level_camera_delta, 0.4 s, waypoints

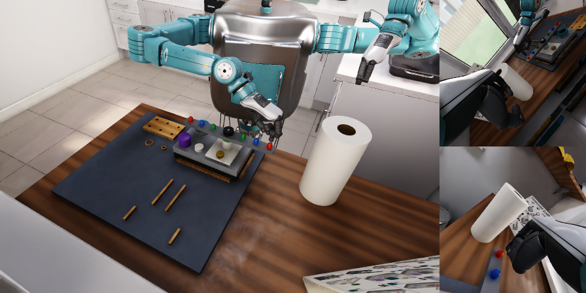R 156 476 546, 19 97 -16, 75 -24 -61, 0, tips 22 44 82, 17 48 124, 6 44 74. L 427 370 683, 0 100 0, 62 0 79, 12, tips 17 -27 106, 18 -66 108, 7 -43 74. Base. Camera 650, 2 68 73, 100 -2 0

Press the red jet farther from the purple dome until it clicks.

R500503500t499500499i500498500m500500500 L500500500500500500501t500500500i501500500m500500500 B500500500
